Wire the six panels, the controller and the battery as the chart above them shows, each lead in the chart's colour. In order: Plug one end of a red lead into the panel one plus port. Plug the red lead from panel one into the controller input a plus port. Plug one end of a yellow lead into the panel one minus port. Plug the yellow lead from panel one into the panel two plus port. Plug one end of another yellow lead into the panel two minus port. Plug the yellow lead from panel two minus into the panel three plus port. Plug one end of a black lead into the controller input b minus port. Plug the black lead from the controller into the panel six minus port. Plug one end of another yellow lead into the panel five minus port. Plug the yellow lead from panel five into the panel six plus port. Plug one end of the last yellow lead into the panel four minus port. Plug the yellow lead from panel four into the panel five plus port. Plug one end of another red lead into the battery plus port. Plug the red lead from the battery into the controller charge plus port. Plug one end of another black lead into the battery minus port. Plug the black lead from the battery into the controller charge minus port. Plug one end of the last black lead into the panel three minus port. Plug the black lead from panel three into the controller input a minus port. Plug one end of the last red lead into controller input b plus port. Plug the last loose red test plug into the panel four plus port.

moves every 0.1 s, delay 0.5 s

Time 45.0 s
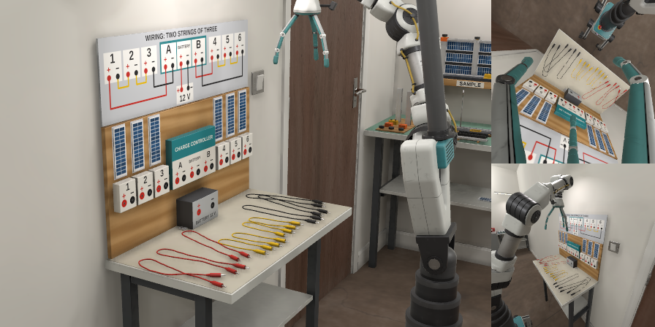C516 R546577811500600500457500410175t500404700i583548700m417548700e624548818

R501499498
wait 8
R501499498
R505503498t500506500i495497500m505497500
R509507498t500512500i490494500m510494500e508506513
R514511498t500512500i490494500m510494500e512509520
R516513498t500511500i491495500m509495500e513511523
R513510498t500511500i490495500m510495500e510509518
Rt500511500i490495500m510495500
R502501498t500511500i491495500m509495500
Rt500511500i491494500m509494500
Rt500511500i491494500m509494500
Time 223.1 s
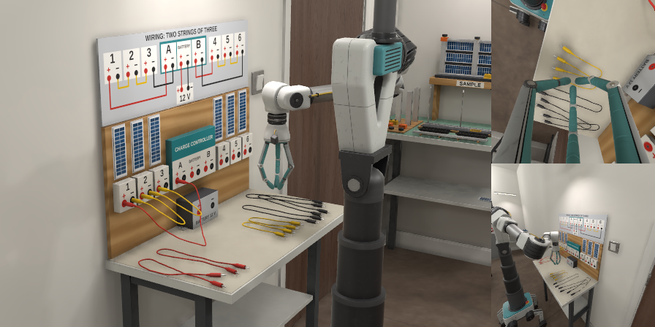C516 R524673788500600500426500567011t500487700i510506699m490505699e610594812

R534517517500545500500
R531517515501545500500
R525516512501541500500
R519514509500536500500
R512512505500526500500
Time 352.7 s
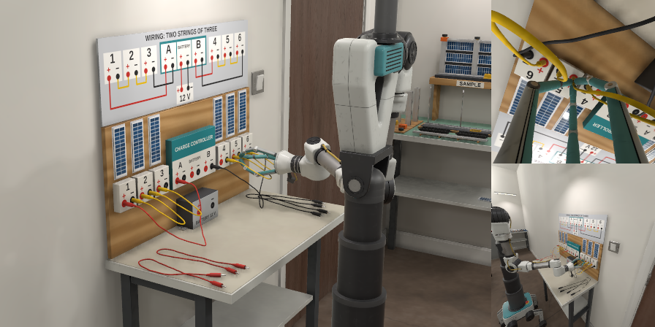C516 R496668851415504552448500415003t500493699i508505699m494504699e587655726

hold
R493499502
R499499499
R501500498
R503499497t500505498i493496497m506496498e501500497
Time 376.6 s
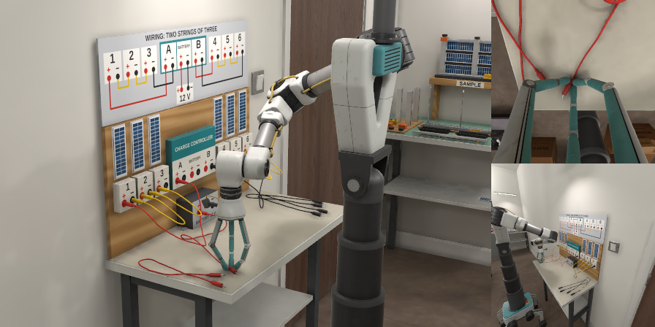C516 R487706708500600500588500548007t500486700i504503700m491506701e530600782

R500499499m512492495
hold
hold
hold
R500498499
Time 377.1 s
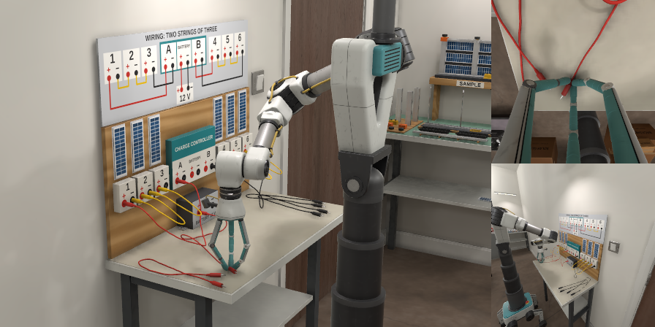C516 R487706708500600500588500548003t500487699i502502699m493505700e530600782

R500496499
R500493499
R500490499
R501486499
R501482499
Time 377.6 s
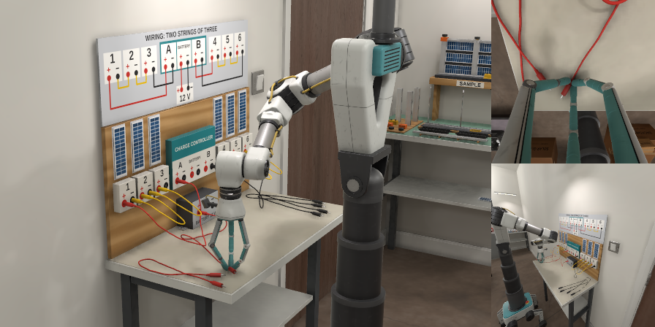C516 R487706708500600500588500548003t500487699i502502699m494505700e530600782

R503477503
R505472510500503499500
R506465518500510499500
R507459526500519499500
R505455533500528499500
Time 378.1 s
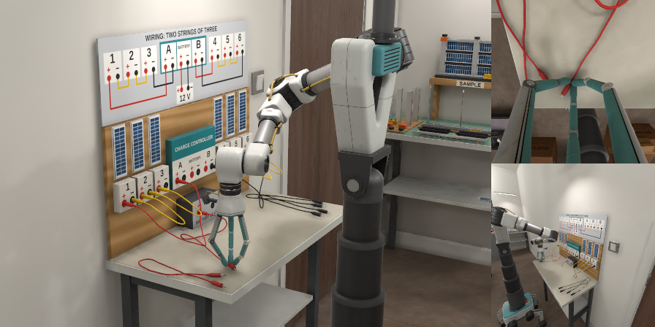C516 R487703708500600500588500548003t500487699i502502699m494505700e529599783

R504454539499534499500
R501457543499539500500
R499461544498541500500
R497465545498541500500
R495468545498542500500
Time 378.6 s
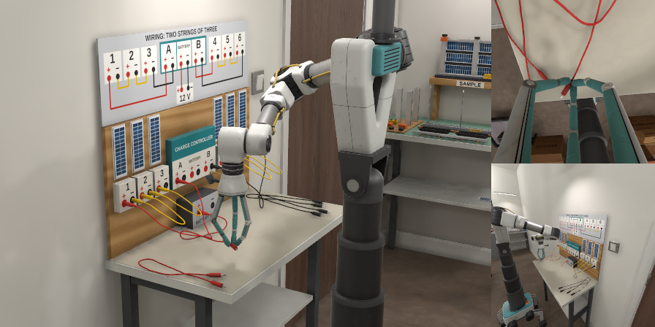C516 R489689715500600499594500535003t500487699i502502699m494505700e532592790

R494472545499542500500
R492475544499542500500
R491478544499542501500
R490480544499543501500e528490514
R490483544499543501500e525490512
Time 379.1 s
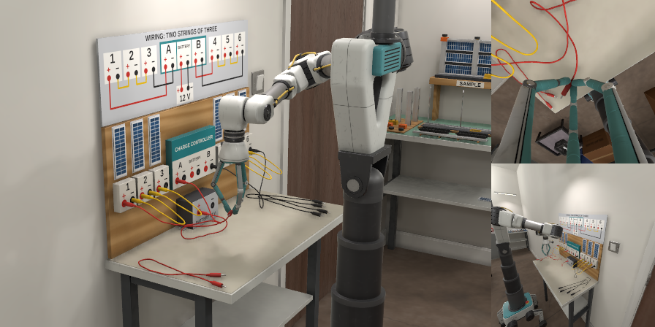C516 R489672734499600496598500478003t500487699i502502699m494505700e547584804

R489485544499543502500e523491510
R487488543500543502500
R486491543500543502500
R485494542500543502500
R484497541500543502500
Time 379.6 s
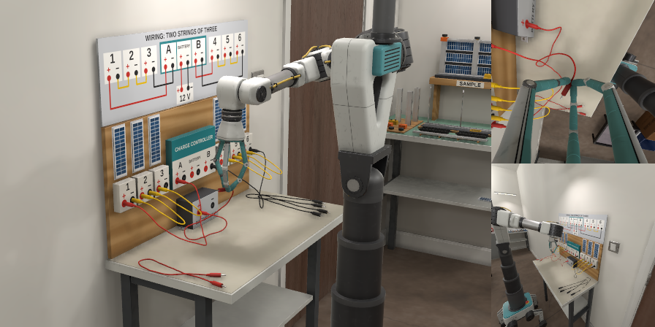C516 R484662756495600496560500420003t500487699i502502699m494505700e561578812

R482502541501543502500
R480506540501542502500
R479512535501537502500
R479516530501530502500e490509495
R483519521501519501500e490508495
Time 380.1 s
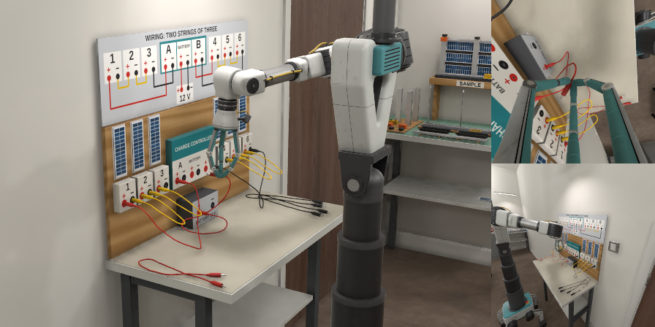C516 R479658773491600499507499400003t500487699i502502699m494505700e567577814

R486518514e492505496
R492512507501503501500e495505497
R496505502
hold
hold
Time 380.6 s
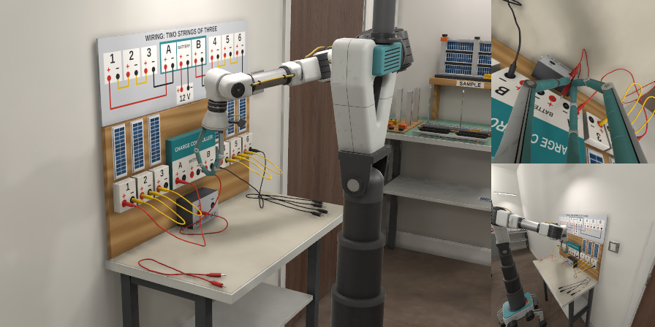C516 R469664790490599505451499413003t500487699i502502699m494505700e564581812

hold
hold
hold
R498500500
R496502501
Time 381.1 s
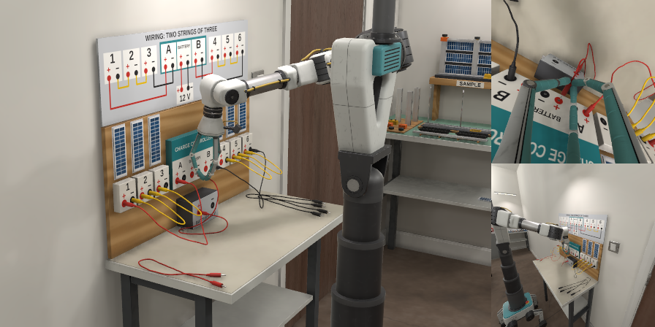C516 R467667793489599506449500414003t500487699i502502699m494505700e562582812

R494502502
R495501502
R495499501
R496498501
R496499501501500501500
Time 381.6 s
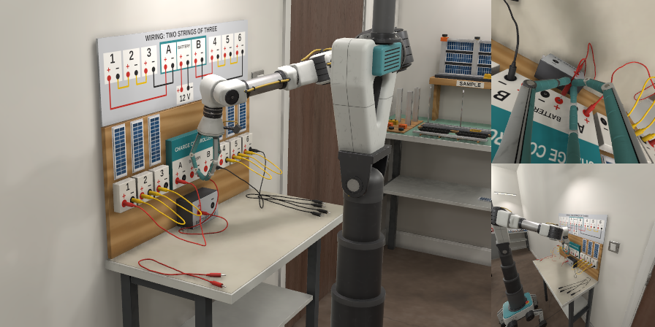C516 R467668793489599506449500414003t500487699i502502699m494505700e562582812

R497500500502500502500
hold
hold
hold
R499497499503500504500t500510496i488493494m513491494
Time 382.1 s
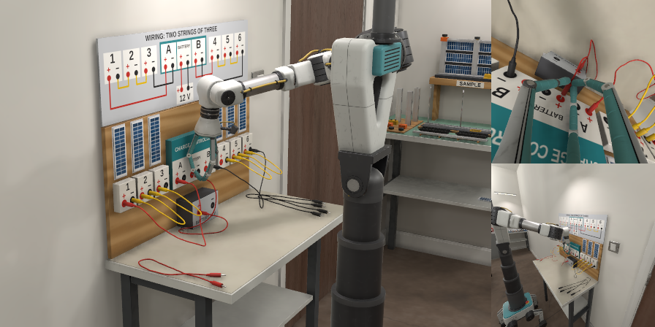C516 R464668794489599506449500414003t500487699i502502699m494505700e561582811

R499495500505500508500t500516494i481489490m520487490
R499493500506500510500t500518493i478488489m522486489
R498493501506500510500
R496494501504500508500i478488489
R495496501503500505500i479488489
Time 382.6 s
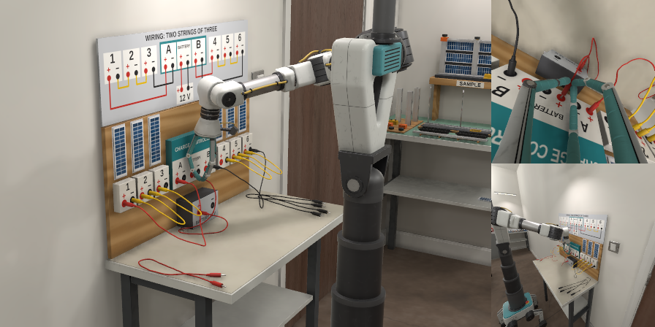C516 R464669794488599508449500414003t500487699i503502699m494505699e561583811

R498497499
R501497498501500502500i478489489
R502498497502500503500t500512497i485493493m514490493
R502499497503500505500t500504500i498500498m502497498
R503499497506500509500t500499501i507505500m494502500
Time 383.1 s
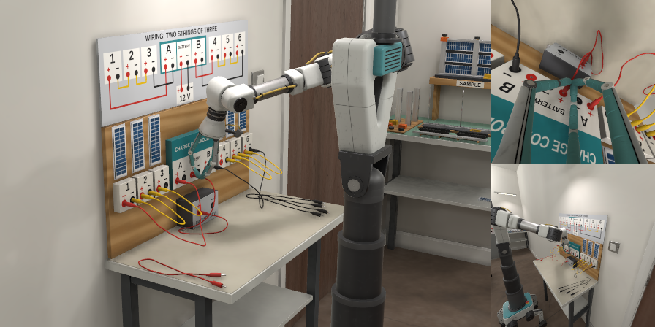C516 R463667795476596514449500414000t500490698i503500699m496504699e566584812

R504500497509500514500t500498501i507505500m494502500
R506503497513500521500i506504501
R508505496517500528500t500498501
R509507495519500532500
R509507494520500534500e541538489
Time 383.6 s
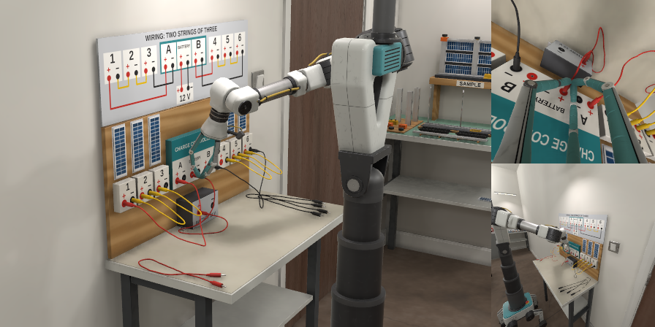C516 R463666795471594517448500414001t500490699i504501699m495504699e568585813

R508509494521499535500e535540485
R507510496522499535500e527540481
R507512496522499535500e518541478
R506511496521499534500e507539476
R504510496518499530500e499533478
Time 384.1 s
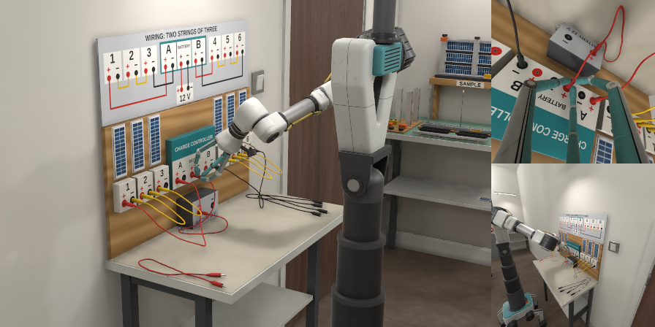C516 R463667796439569538447500415012t500487700i510506699m490506699e585598811

R502507496514499523500e494525482
R500503497509499514500
Rt500504500i497499500m502499500
Rt500506500i496498500m504498500
Rt500506500i496498500
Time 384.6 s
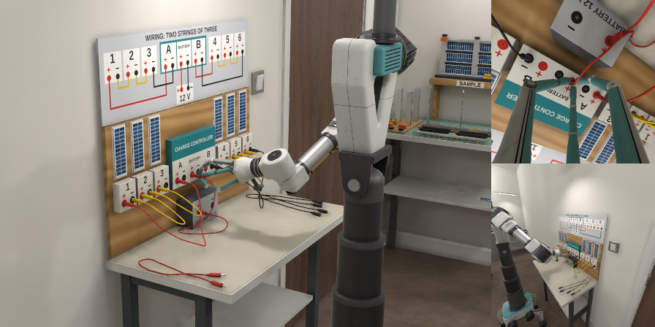C516 R464668796417523551447500415012t500487700i511506700m490506699e591611804

R499499499t500501500i500499500m504498501
Rm504498500
Rt500506498i494496498m504498498
Rt500511496i489493496m507496496
R499498500
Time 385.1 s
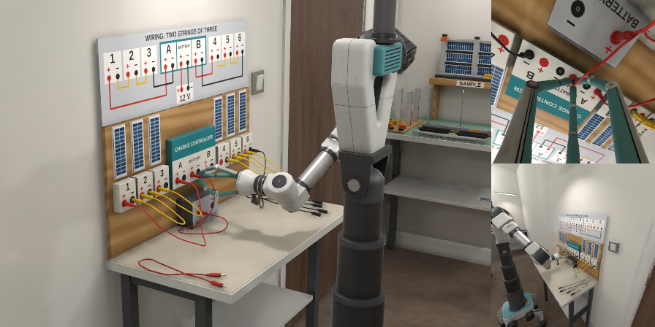C516 R464668796415504552448500415006t500491700i509506700m492505699e589618799

R499497500t500508497i490493496m507496497
R497496501
R496497502
R494497504
R493497505
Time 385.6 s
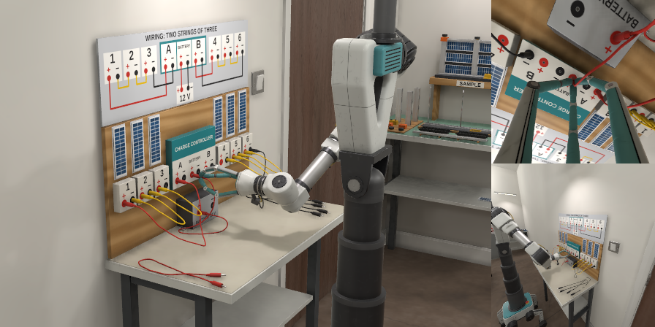C516 R464668796415504552448500415003t500493699i508506700m494504699e589618799

R491497506
R490497507
R489497508
R488497509
R488498508
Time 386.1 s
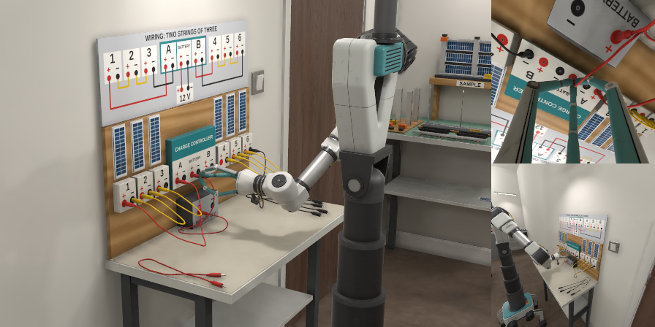C516 R464668796414504552448501414002t500493699i508506700m495504698e589618799

R487498509
R487498509
hold
hold
R493499504
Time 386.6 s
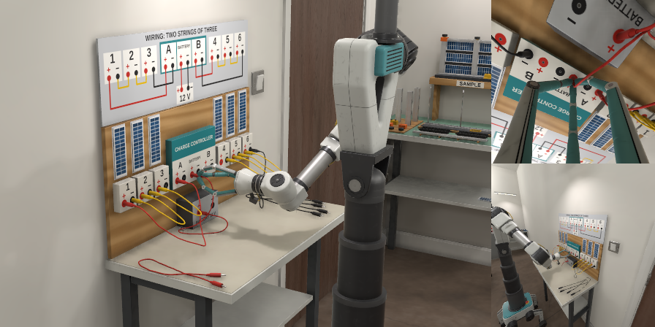C516 R463668797414504552448501414002t500493699i507506699m494503698e588618799

R498500499
R501500497
R503500497t500506499i493495498m506497499
R504499496t500502499i498499499m502499499
R504499496t500500499i501500499m500500499
R506498494t500499499i501501499m499501499
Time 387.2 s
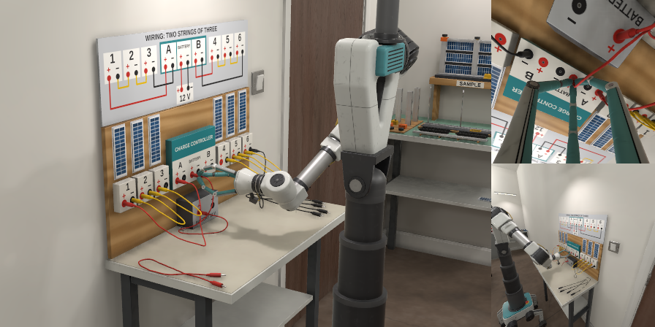C516 R463668797414504552448501414002t500493699i507506699m494503698e588618799

R508496494499500499500t500498500i502501500m498501500
R510491493496502494500t500498500i502502500m498502500e509491507
R511485493492505488500t500494500i505502500m495503500e510487510
R514480492487513482500t500494500m495503500e505491507
R517479491483522479500i503500500m496502501e493500500
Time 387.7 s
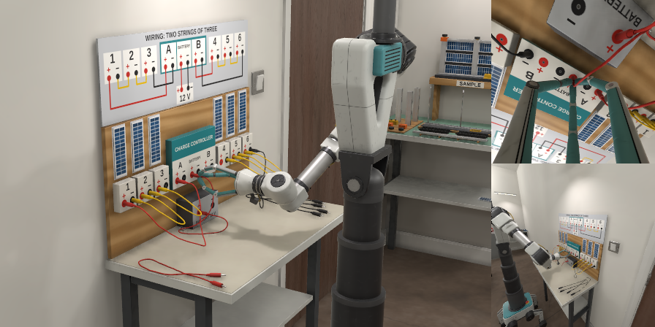C516 R463668796415504552448501415005t500492699i508506699m493503698e589618799

R521481492479528477500i502499500m498502501
R523484494477530478500i501500500m499501501
R525488497476532480500
R527490500475533483500
R528492503474533486500
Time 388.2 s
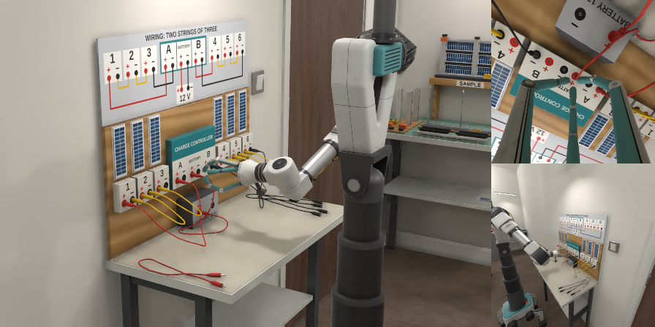C516 R469664795422522558440499420017t500485699i513509699m488507698e592616801

R530494506474534488500e482506492
R531496509473534492500e487485510
R533498512473534494500e496467525
R534499515473534497500e509456534
R537501516473535500500e523455534
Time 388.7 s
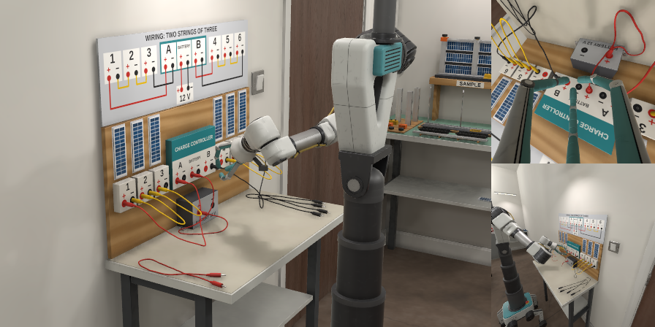C516 R482662795464563569411499454019t500484699i514509699m486508699e582620797

R539502516473535503500e538453533
R540504516474535506500e551456528
R541506516474535509500e563463520
R543507516476535511500t500501500i499499500m502499500e570468512
R544508516482537510500i498499500e570471506
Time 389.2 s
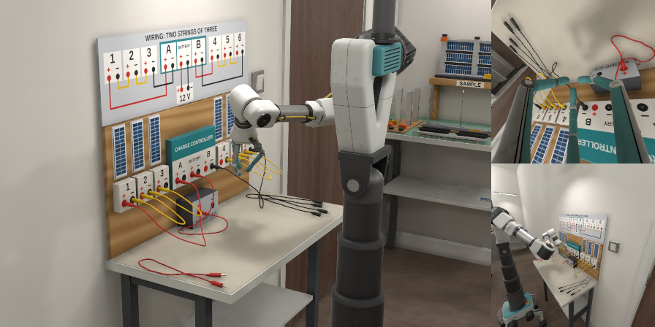C516 R497663799501588547400499503019t500484699i514509699m486508699e578613801

R545509516488538508500t500506498i491495497m509495497
R545512515494540505500t500502500i497498500m501499500
R546514514498541503500t500504499i495497498m506496498
R546515514500542501500t500498502i503501502m497502502
R545515514500543500500t500502499i497498499m503498499
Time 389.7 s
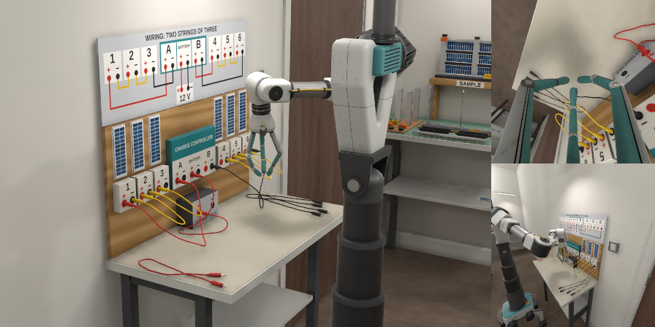C516 R515667804505600508415499553018t500485699i514508699m487508699e599596812

R544516514500543500500t500508497i490494496m510494496
R543517514500543500500t500499501i502501501m497501501
R541518514500543500500
R539519514500543500500
R536520513500543500500
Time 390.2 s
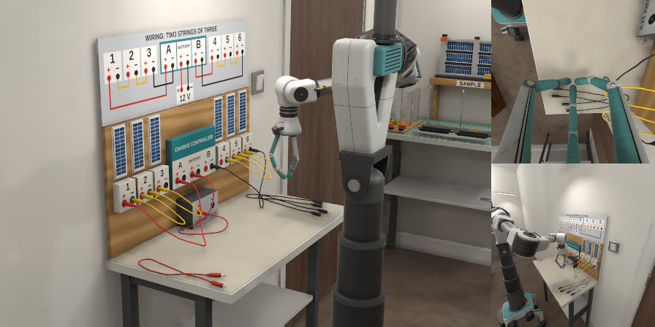C516 R534673811500600500461500592009t500488699i509505698m492505698e623584812

R532520511500543500500
R526518509500540500500
R520516507500534500500
R513515503500525500500
R508512501500516499500
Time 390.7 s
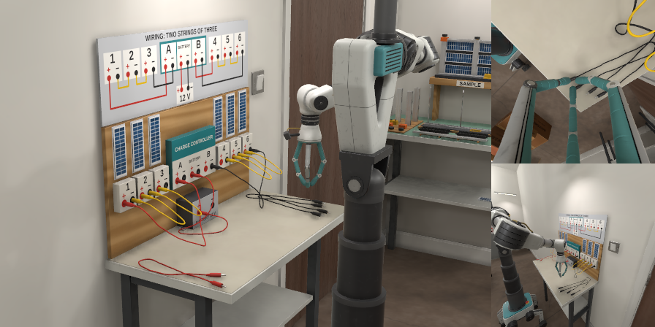C516 R552681817500600500524500597012t500487700i511506699m489506699e635571810

R504508500501508499500
hold
R501500498500501500500
hold
hold
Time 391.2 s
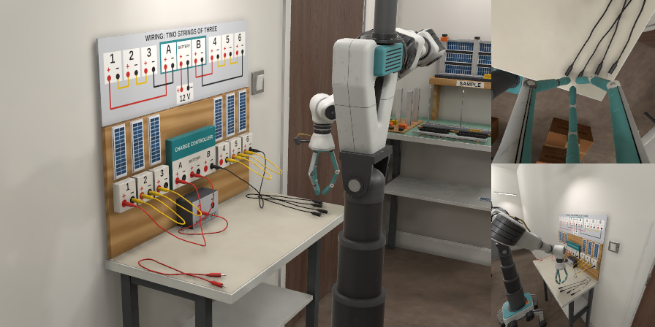C516 R562689821500600499568501573013t500487700i511506699m489506699e638566809

R500499499
hold
hold
R491511499501498500500
R483524500501495500500
